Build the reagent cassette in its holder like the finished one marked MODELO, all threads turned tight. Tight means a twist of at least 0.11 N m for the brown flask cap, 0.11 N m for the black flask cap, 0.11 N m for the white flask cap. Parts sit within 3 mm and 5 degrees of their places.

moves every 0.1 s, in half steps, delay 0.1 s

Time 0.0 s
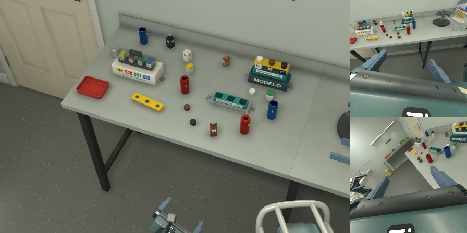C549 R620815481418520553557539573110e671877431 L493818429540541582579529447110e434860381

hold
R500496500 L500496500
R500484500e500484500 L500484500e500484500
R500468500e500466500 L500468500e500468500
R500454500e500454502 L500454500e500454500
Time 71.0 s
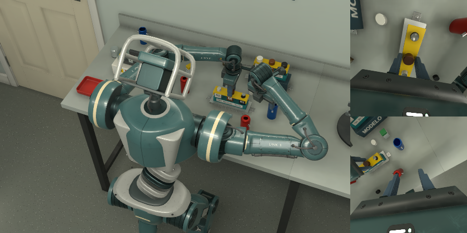C549 R573833548519596521573500431050e602817484 L547869597500600500470500405034e472816603

L500500500500386500500
L500500500502386499500
L500500500502384499500
L500500500499386498500
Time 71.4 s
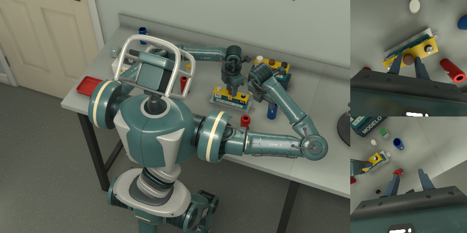C549 R573833548519596521573500431050e602817484 L546869597500600500552500415034e472815603

L500500500499386498500
L500500500500384500500
L500500500500392500487
L500500500500432500500
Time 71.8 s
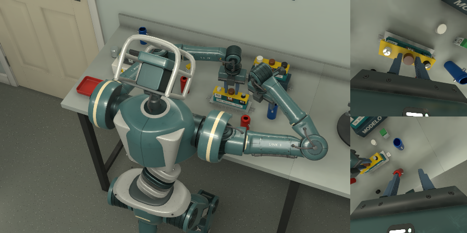C549 R573833548519596521573500431050e602817484 L546869597500600500599500483034e472815603

hold
hold
L500500500500508500500
L500500500500548500494
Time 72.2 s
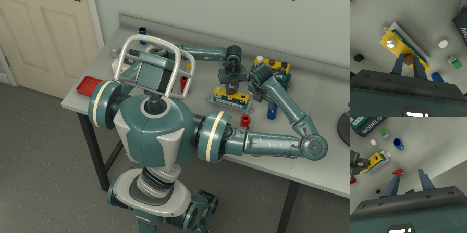C549 R573833548519596521573500431050e602817484 L546869597500600500599500513026e472815603

L500502500500592500500
L500502500500610500500
L500502500501614502500
L500502500501616502500
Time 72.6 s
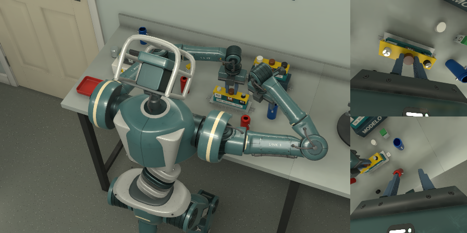C549 R573833548519596521573500431050e602817484 L546869597500600500591500459025e472815603

L500502500501614502500
L500502500500616500500
L500502500500616500500
L500502500501614502500
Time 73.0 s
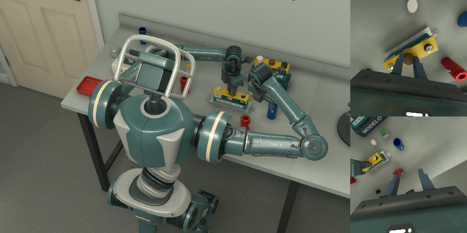C549 R573833548519596521573500431050e602817484 L546870597500600500528500404025e472815603

L501502502501614502500
L501502502501616502500
L500502500500616500500
L500502500500616500500
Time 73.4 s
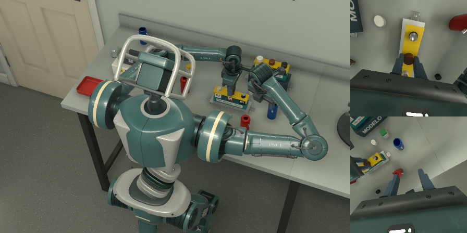C549 R573833548519596521573500431050e602817484 L546870597500600500446500416025e472815603

L500502500501616502500
L500502500501614502500
L500502500500614500500
L500502500500616500500
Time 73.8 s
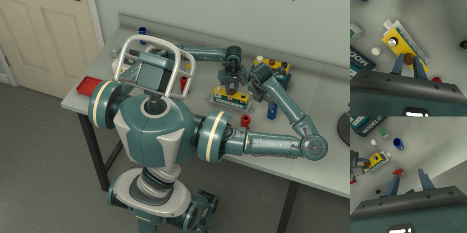C549 R573833548519596521573500431050e602817484 L546870597500600500401500487025e472816603

L500502500501610502500
L500502500501588502500
L500502500500560500500
L501502502500530500500
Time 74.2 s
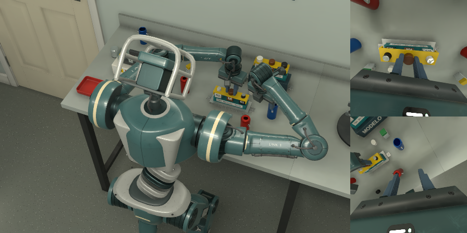C549 R573833548519596521573500431050e602817484 L546870597500600500420500560025e472816603

hold
hold
L500500500500502500510
hold
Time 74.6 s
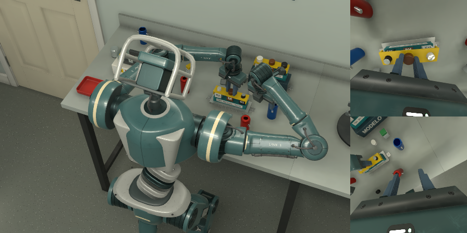C549 R573833548519596521573500431050e602817484 L547870597500600500428500569025e472816603

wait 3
L500500500
hold
hold
R500506513496490500492 L500482500
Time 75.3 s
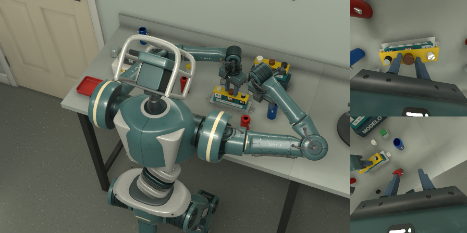C549 R573833548519596521573500431050e602817484 L547870597500600500428500570036e472816603

R499514530492476497500 L496464500502496499540
R498526550488458495500 L480456505503476496540
R498536568487442493500e506510557 L462458510504454494540
R498542586488428490500e503508559 L449464514504434487540e435488544
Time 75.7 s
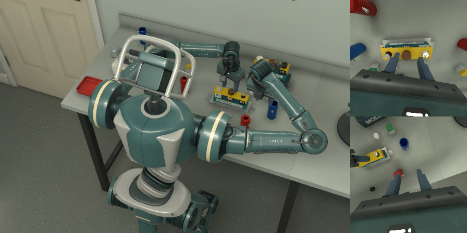C549 R573837556517597518586494450042e603818490 L544863598502600502420500560052e470812604

R499546597492418488500e500514563 L439470517506420477540
R499546601496416484500e499522561 L435478517503416474540
R499546601500418482500 L435480517499414471535
R498548599495418485500 L435484517496414470500
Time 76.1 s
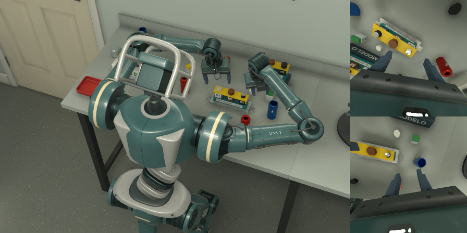C549 R573848577515596522598483508042e603821504 L531856601515598510401515507088e453810614

R497550597487416488500 L434484515493414472500
R497554593477418494500 L432488516487414478500
R496556587470422499500 L429488515484414481500
R496560581469426504500 L428490516480414487500
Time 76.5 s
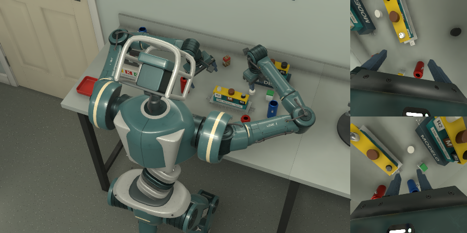C549 R572859597508598516574483565042e600826521 L516853605526595517422531446110e434810620

R496564573472432507500 L427488514479414493500
R498566555483448506500 L427490514480414496500
R500562536494466505500 L425490515483412497500
R502548517499484503500 L427488514486412494500
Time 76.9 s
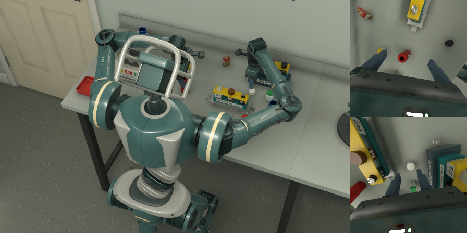C549 R571873611500600500539500592042e592829538 L500851608519596519474523406110e420810621

R501532506 L428488516487412488500
R500516500 L428488516490414485500
L428488516491414482500
R500500500 L431488514492416479500e423496480
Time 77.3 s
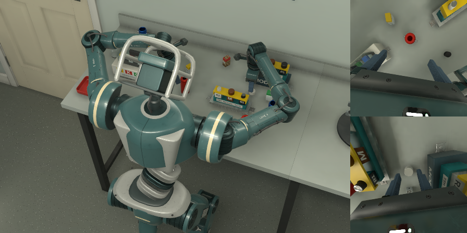C549 R571879612500600500535500594042e591832540 L484848612516596521538514409110e406810620

L437490513492424479500
L454494512494444483500
L470496508495462489500
L486498503497480495500
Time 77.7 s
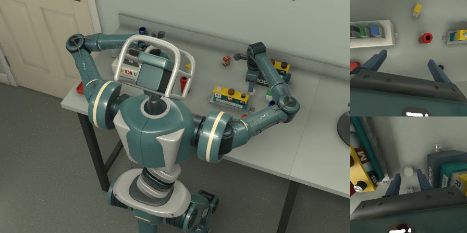C549 R571879612500600500535500594042e591832540 L472846614518595525579501438110e391810615

hold
L500500500
hold
R500502500
R504518498
R505536497
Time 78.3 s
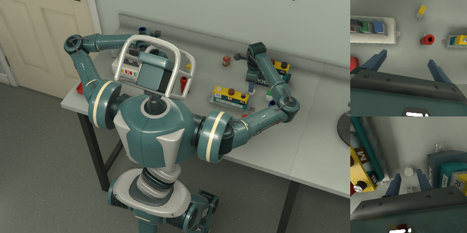C549 R571879612500600500535500594042e591832540 L471846615518595525582500443110e389811615

R505540497
R502532499502498499500
R500518500
R500506500500500500500
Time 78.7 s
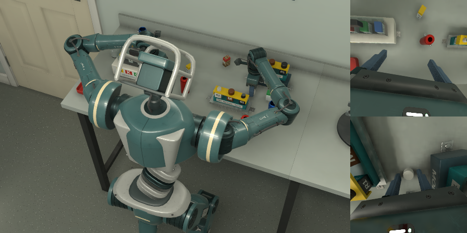C549 R572886612500600500534500594042e591835538 L471846615518595525582500443110e389810615

hold
R500500500500500500480
hold
R500500500
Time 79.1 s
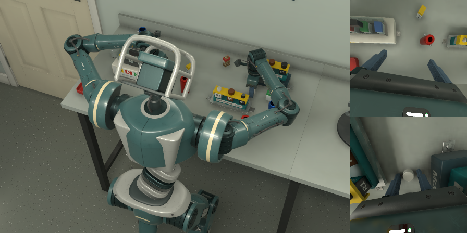C549 R572887612500600500534500594041e591835538 L471846615518595525582500443110e389810615

hold
hold
hold
R500500500500500500495
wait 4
R498482501500498500500
R495462498500492500500
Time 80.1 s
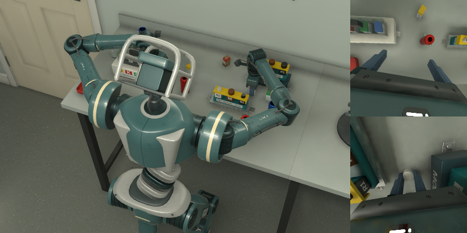C549 R572887612500600500534500594025e591835538 L471846615518595525582500443110e389810615

R482450496502470499500
R470446495505446497500
R461446493508428494500
R453450492510420493500
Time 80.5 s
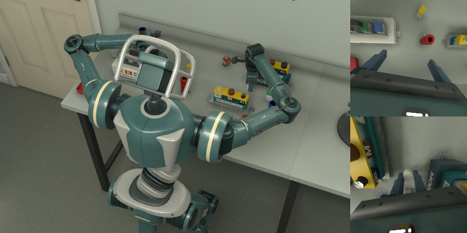C549 R569878611501600502513498599025e591832538 L471846615518595525582500443110e389811615

R453456490509416491500
R453460490505414493500
R453464490501414493500
R450466489496416493500
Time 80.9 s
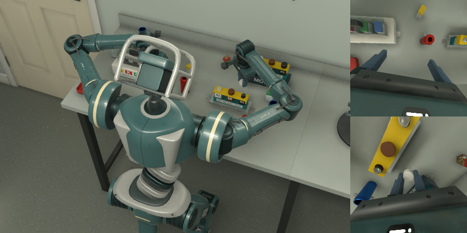C549 R559868609503599510452493587025e592827538 L471846615518595525582500443110e389811615

R449466488491416496500
R451468487487416497500
R451470487488414499500e486460525
R451472487491414500500e484454521
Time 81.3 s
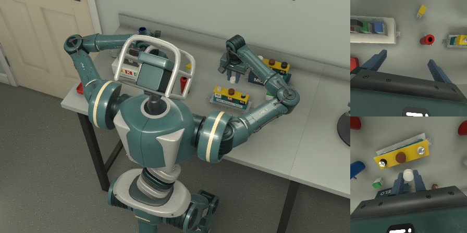C549 R548860606501600505409499542025e589823543 L471846615518595525582500443110e389810615

R451474487494416501500e485458519
R453480488496420500500e483472520
R462490492498434501500e486486516
R474504493500452500500
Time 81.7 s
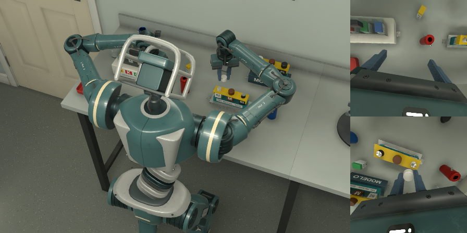C549 R537854604500600500402500480025e586814548 L471845615518595525582500443110e389810615

R487514496500474500500
R496520497
R500516500
hold
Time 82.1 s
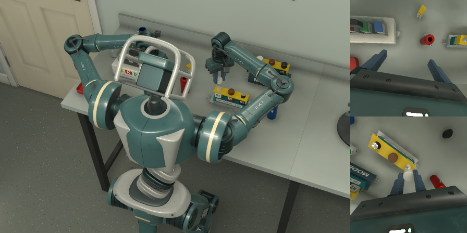C549 R533857603500600500409500458025e585815549 L471846615518595525582500443110e389811615

hold
hold
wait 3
R503502501500488500500
R503504501500478500500
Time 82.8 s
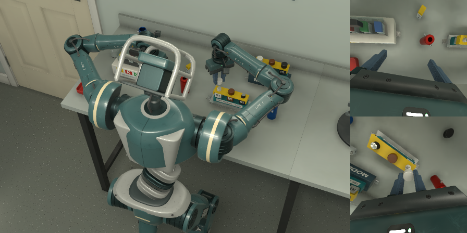C549 R534858603500600500409500459025e585816549 L471846615518595525582500443110e389811615

R503504501500480500500
R501504502503488501500
R500512500
R500522500500498500500
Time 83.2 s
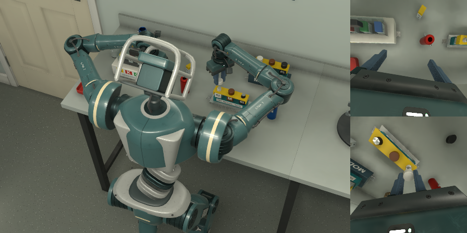C549 R534859603500600500415500447025e585817549 L471846615518595525582500443110e389811615

R500530500
R500532500
R500526500
R500520500
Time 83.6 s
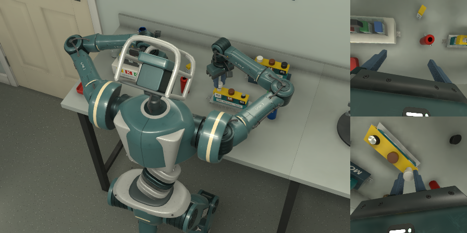C549 R534864603500600500416500446025e586819548 L471846615518595525582500443110e389811615

R500516500
R500514500
R500510500
R500506500
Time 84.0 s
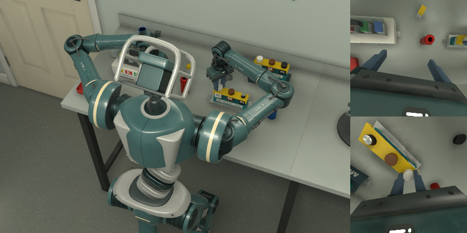C549 R534868603500600500416500446025e586821548 L471846615518595525582500443110e389811615

hold
hold
R500504500500546500500
R500504500500592500500
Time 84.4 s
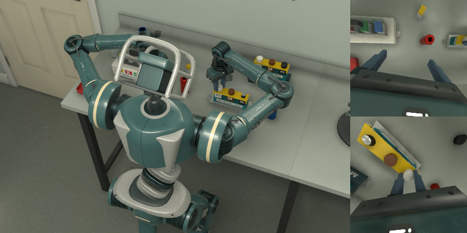C549 R534868603500600500414500449025e586821548 L471846615518595525582500443110e389811615

R501504502498610501500
R501504502498610501500
R500504500500612500500
R500504500500612500500
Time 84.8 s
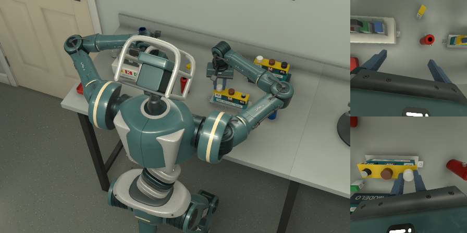C549 R534868603500600500404500526025e586822548 L471846615518595525582500443110e389811615

R500504500501612502500
R500504500499612503500
R500504500498610501500
R498504501498610501500
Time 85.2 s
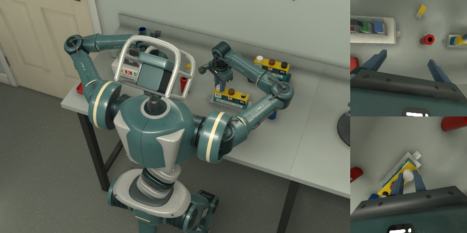C549 R534869603500600500454500589025e586822548 L471846615518595525582500443110e389811615

R498504501500612500500
R498504501500612500500
R500504500501612502500e503498496
R498504501501612502500
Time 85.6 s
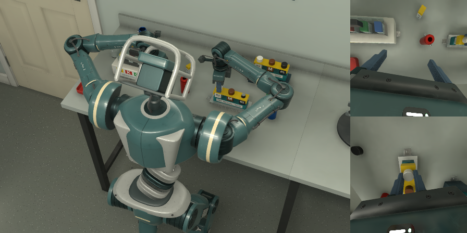C549 R534869603500600500534500594025e586823548 L471846615518595525582500443110e389811615

R498504501500612500500
R498504501498612501500
R498504501498610501500
R498504501500612500500
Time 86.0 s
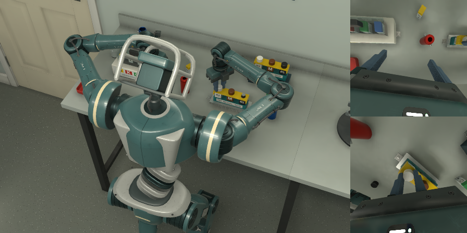C549 R534869603500600500592500539025e586823548 L471846615518595525582500443110e389810615

R498504501501612502500
R499504503501610502500
R499502503499610503500
R499502503498612501500
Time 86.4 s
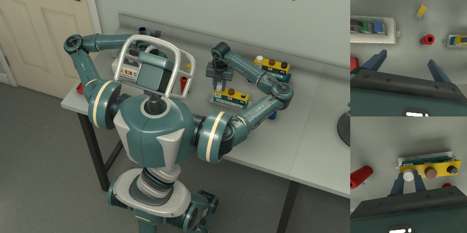C549 R534869602500600500592500460025e586823548 L471846615518595525582500443110e389810615

R499502503500612500500
R501502502500612500500
R501502502501612502500e504496496
R501502502501610502500
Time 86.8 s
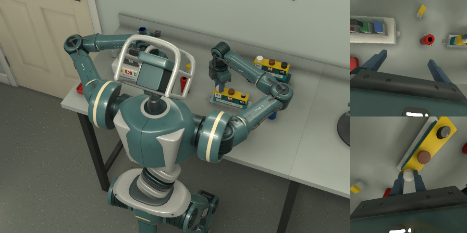C549 R534869603500600500532500405025e585824548 L471846615518595525582500443110e389810615

R501502502500610500500
R501502502500604500500
R501502502500566500500
hold
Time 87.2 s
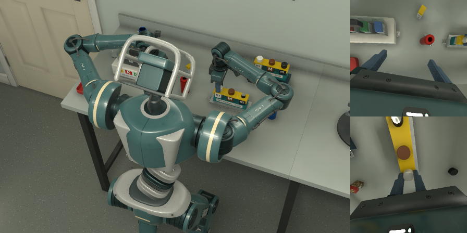C549 R534869603500600500458500409025e585824548 L471846615518595525582500443110e389811615

hold
R501502502500500500500
hold
R501502502500500500510
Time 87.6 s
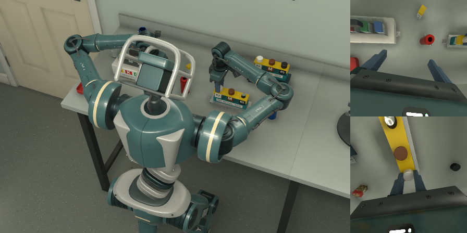C549 R534869603500600500454500411025e585824548 L471846615518595525582500443110e389811615

R501502502502500499508
hold
hold
R500498500500490500500
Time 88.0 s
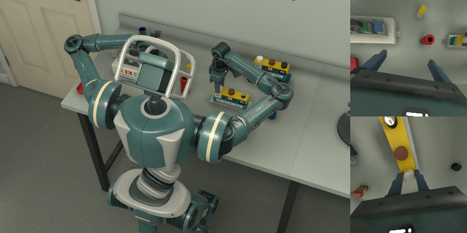C549 R534869603500600500453500412033e585824548 L471846615518595525582500443110e389811615

R500498500500452500500
R500498500500410500500
R499500498500390500500
R500500500502386499500
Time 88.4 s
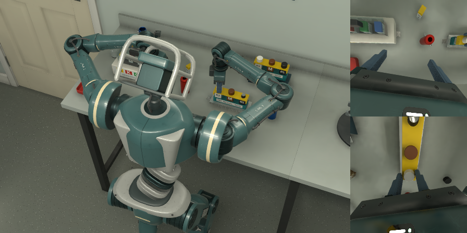C549 R534869603500600500497500400033e585824548 L471846615518595525582500443110e389811615

R500500500503384501500
R500500500500384500500
R500500500500386500500
R500500500502386499500
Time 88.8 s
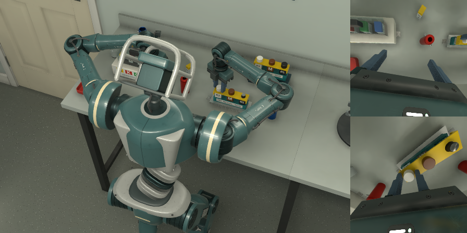C549 R534869603500600500574500433033e586824548 L471846615518595525582500443110e389811615

R500500500502386499500
R500500500502384499500
R500500500500386500500
R500500500500386500500
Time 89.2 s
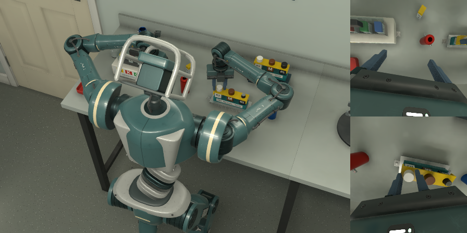C549 R534869603500600500599500511033e586824548 L471846615518595525582500443110e389811615

R500500500500384500500
R500500500502384499500e500494500
R500500500502386499500
R500500500500386500500
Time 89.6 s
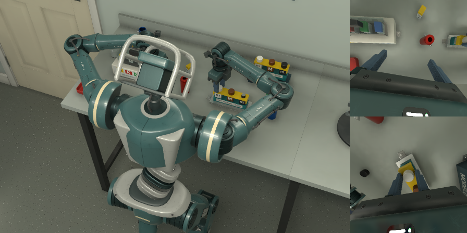C549 R534869603500600500556499583033e586823548 L471846615518595525582500443110e389810615

R500502500500386500500
R500500500500386500500
R500500500500384500500
R500500500500386500500
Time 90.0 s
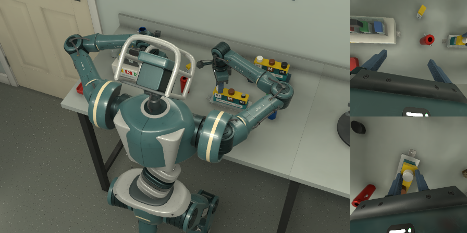C549 R534869603500600500474500597033e586823548 L471846615518595525582500443110e389810615

R500500500503386501500
R500500500503392501487
R500500500500432500500
hold
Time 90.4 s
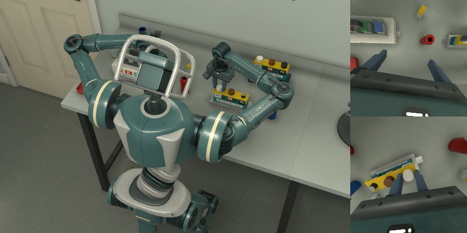C549 R534869603500600501413499550027e586823548 L471846615518595525582500443110e389810615

R500500500
R500500500500508500500
R500500500500548500494
R500502500500590500500
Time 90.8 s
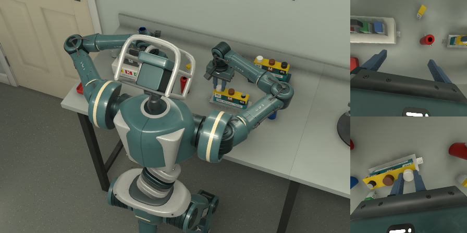C549 R534869603500600500414500552025e586823548 L471846615518595525582500443110e389810615

R500502500500612500500e500498500
R500502500498616501500
R500502500498616501500
R500502500498614501500
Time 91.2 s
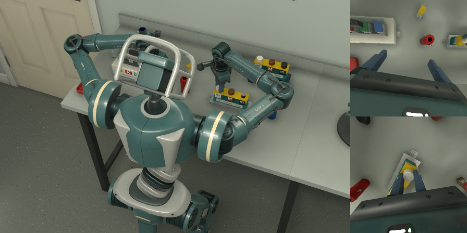C549 R534869603500600500479500598025e586822548 L471846615518595525582500443110e389810615

R498502501500616500500
R498502501500616500500
R498502501501616502500
R498502501501614502500e504496496
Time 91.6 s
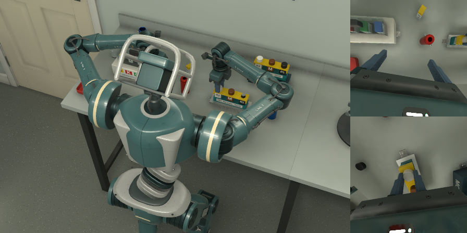C549 R534869603501600500561500580025e585823548 L471846615518595525582500443110e389810615

R501502502499616503500
R501502502498614501500
R501502502500616500500
R498502501500616500500
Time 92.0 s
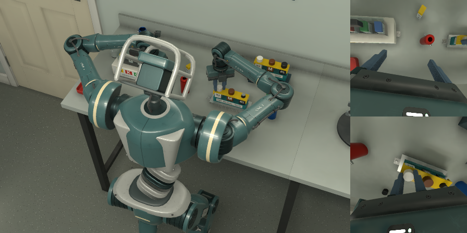C549 R534869603500600500600500506025e586823548 L471846615518595525582500443110e389811615

R501502502500616500500
R501502502500614500500
R501502502501616502500
R501502502501612502500
